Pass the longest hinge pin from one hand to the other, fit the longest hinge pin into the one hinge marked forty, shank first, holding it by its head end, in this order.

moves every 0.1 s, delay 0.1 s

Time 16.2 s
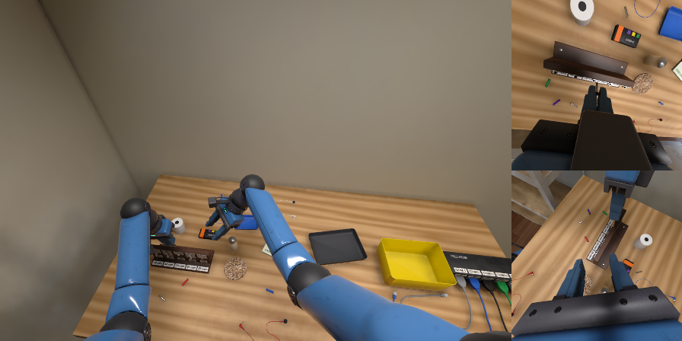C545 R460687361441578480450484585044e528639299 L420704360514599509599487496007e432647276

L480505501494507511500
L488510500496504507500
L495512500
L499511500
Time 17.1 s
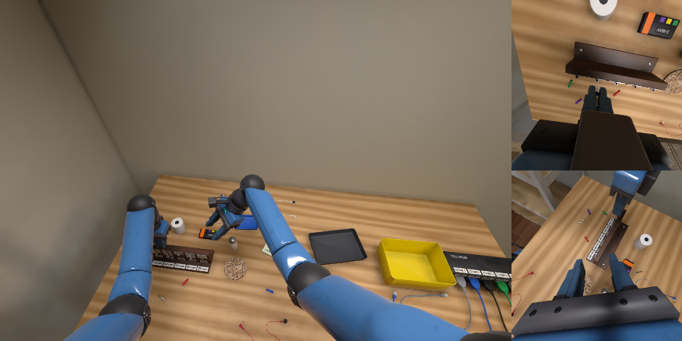C545 R460687361441578480450484585044e528639300 L412709360500600500599500488007e431642283

L500500500505500500500
L500500500509500499500
L500501500510500499500
L500500500509500500500
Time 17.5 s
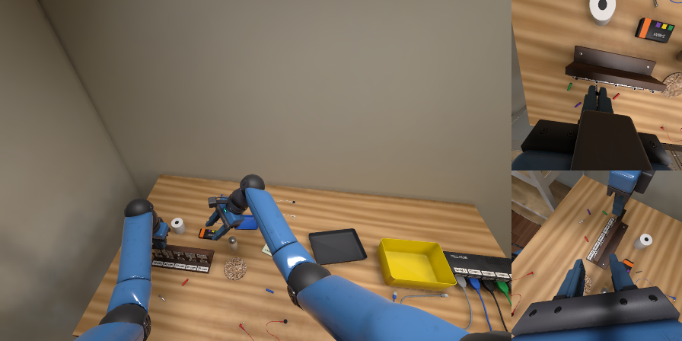C545 R460687361441578480450484585044e528639299 L412710360500600508599501488007e432645279

L501500499507500500500
L501500500506500499500
L500501501504500499500
hold
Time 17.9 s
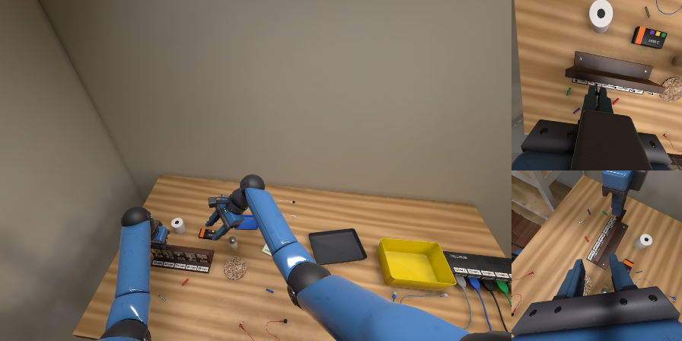C545 R460687361441578480450484585044e528639300 L412710361501598519599501488007e433648273

hold
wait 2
L500500499
L500502499
L500504499
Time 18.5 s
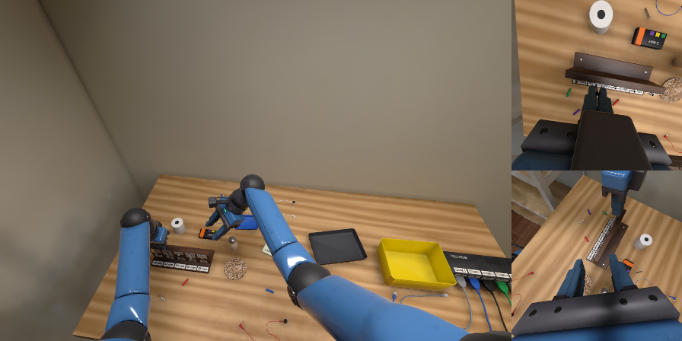C545 R460687361441578480450484585044e528639300 L412710361501598519599501488007e433649272

L500504499
L500504500
L500504500
L500505500
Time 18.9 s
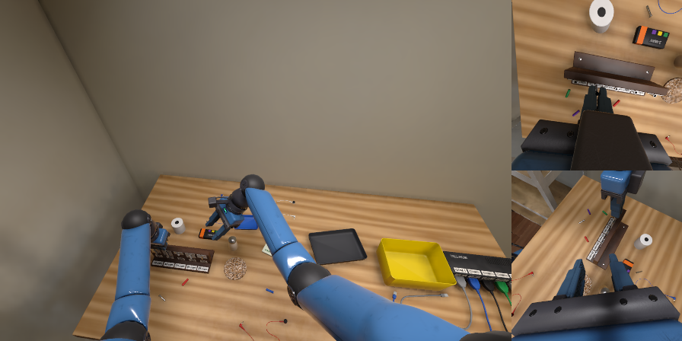C545 R460687361441578480450484585044e528639299 L412712360501598519599501488007e433649272

L501505499
L500505500
L500505500499500500500
L500505500
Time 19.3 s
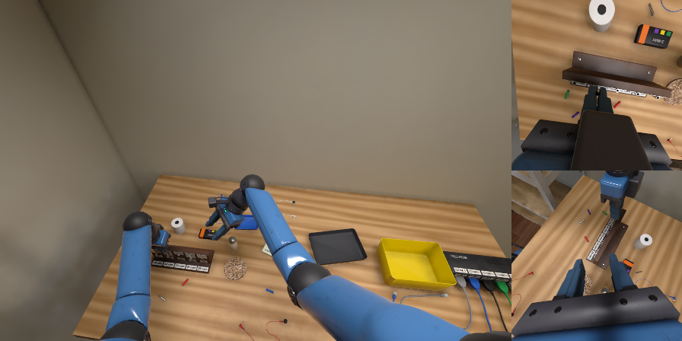C545 R460687361441578480450484585044e528639300 L412715360501598519599501488007e433649272

L501505499
L501505499
L500505499
L500505500
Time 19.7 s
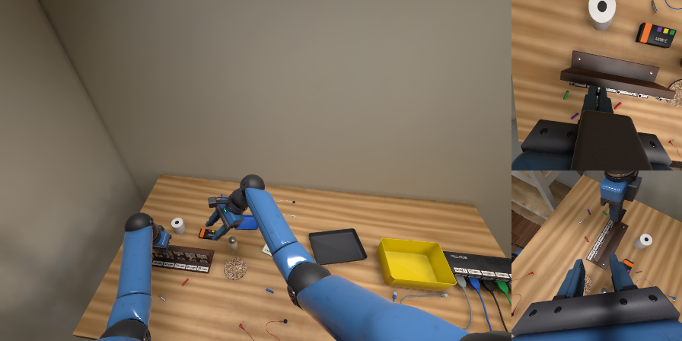C545 R460687361441578480450484585044e528639299 L412717360501598518599501488007e433648273

L500506500
L500506499
L500505499
L501505499
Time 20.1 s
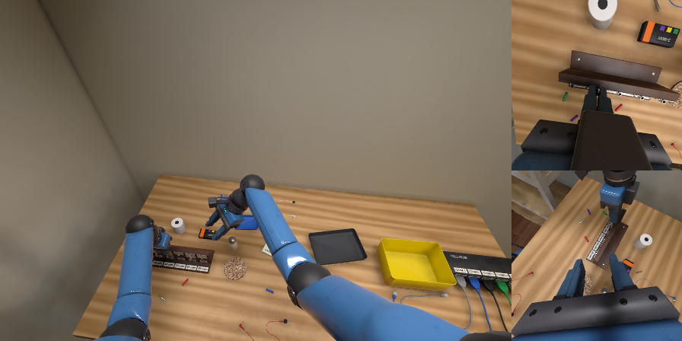C545 R460687361441578480450484585044e528639299 L412720360501598518599501488007e433648273

L501505499
L501504499
hold
hold
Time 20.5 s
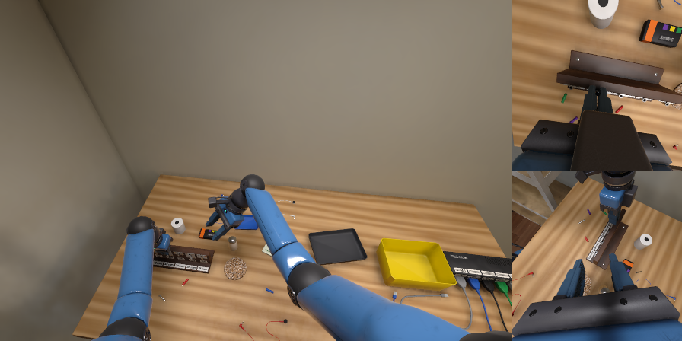C545 R460687361441578480450484585044e528639299 L412721360501598519599501488007e433648274

hold
L501500499500500500510
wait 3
L500499500
hold
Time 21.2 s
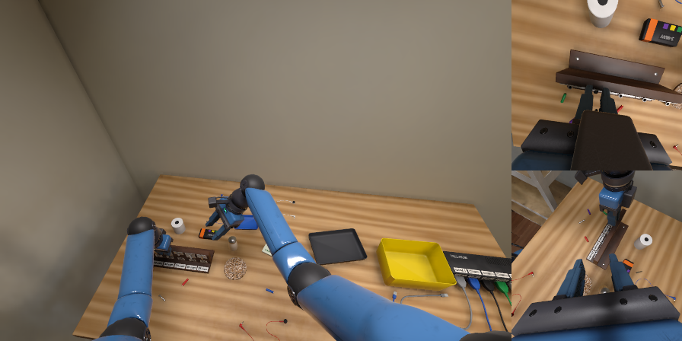C545 R460687361441578480450484585044e528639300 L412722360501598518599501488017e433648274

L499493500500500500507
L500482500
L500476500
L500475500
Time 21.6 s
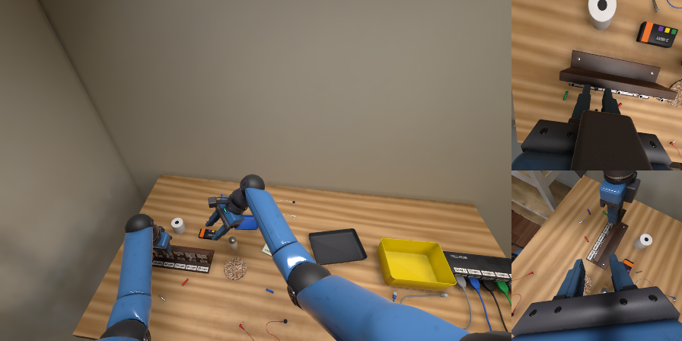C545 R460687361441578480450484585044e528639299 L412716360501598519599501488024e433648273

L500478500
L500481500
L500485500
L500487500
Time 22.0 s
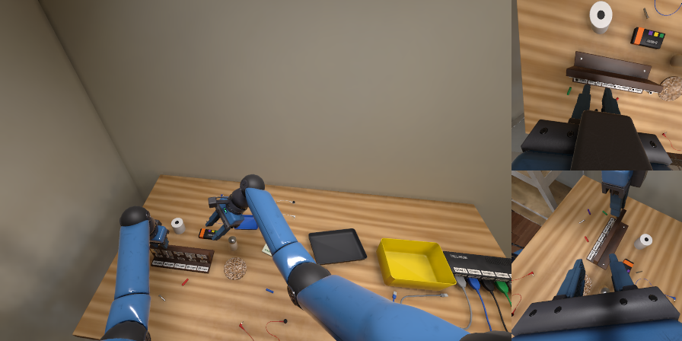C545 R460687361441578480450484585044e528639300 L412707360501598519599501488024e433649272

L500490500
hold
hold
hold
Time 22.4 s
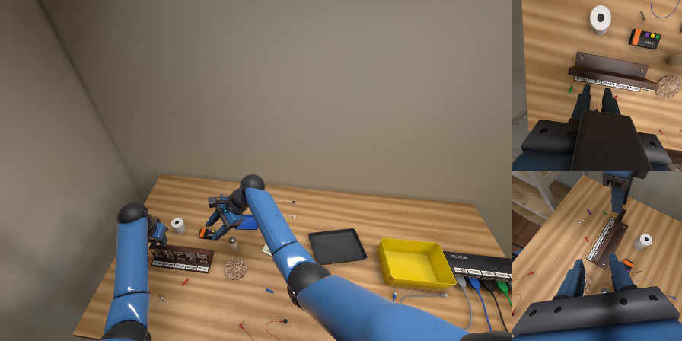C545 R460687361441578480450484585044e528639300 L412704360501598518599501488024e433649272

hold
hold
hold
hold
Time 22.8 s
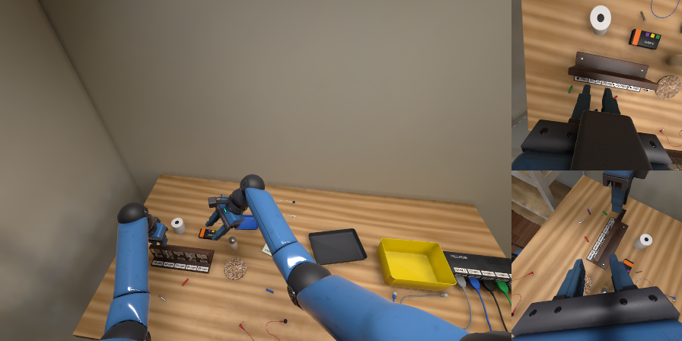C545 R460687361441578480450484585044e528639299 L412704360501598518599501488024e433649272

hold
hold
hold
hold
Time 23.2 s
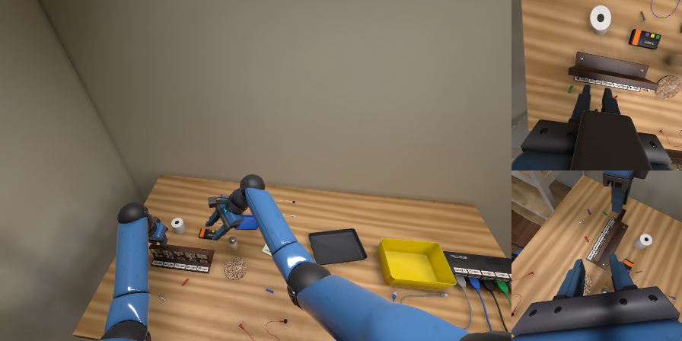C545 R460687361441578480450484585044e528639299 L412704360501598518599501488024e433649272

done
